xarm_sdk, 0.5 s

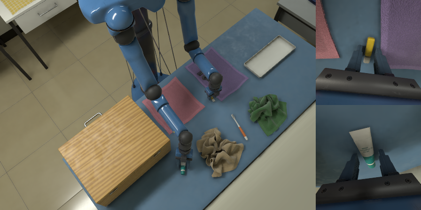R 700 -371 844, 31 -35 -88, 75 66 0, 47. L 495 79 843, 0 0 -100, 23 97 0, 30. Base. Camera 945 -637 2425, -37 24 -90, 66 75 -7
right.set_servo_cartesian([700.3, -370.7, 843.9, -179.9, 27.8, 131.2])
right.set_gripper_position(426)
left.set_servo_cartesian([495.4, 78.5, 842.8, -180.0, -0.1, 166.5])
left.set_gripper_position(272)
base.move(0.0, 0.0, 0.0)

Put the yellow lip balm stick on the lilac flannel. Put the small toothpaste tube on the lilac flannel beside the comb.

right.set_servo_cartesian([700.5, -371.3, 837.7, -180.0, 27.8, 131.1])
left.set_servo_cartesian([495.1, 78.0, 836.6, -180.0, 0.0, 166.5])
base.move(0.0, 0.1, 0.0)
